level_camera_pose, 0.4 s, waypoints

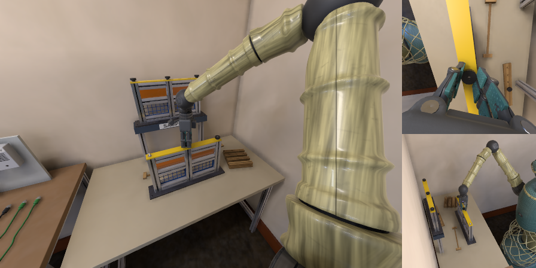R -76 394 592, -3 100 0, 2 0 100, 28. Base. Head -31 30. Camera 678, 0 50 87, 100 0 0
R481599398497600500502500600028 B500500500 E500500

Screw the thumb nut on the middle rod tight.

R481599398497600500502500600043
